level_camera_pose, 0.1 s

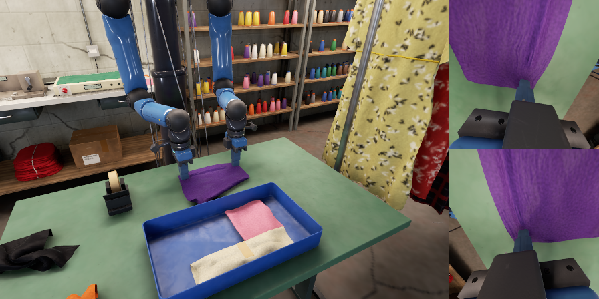R -156 535 759, 0 100 1, 42 0 -91, 0. L 39 535 847, 0 100 0, -41 0 91, 0. Base. Camera 548, 0 49 87, 100 1 0
R461634440500600501542500409000 L510634462500600500459500591000 B500500500

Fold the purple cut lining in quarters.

R461634440500600501542501409000 L510634462500600500459500591002
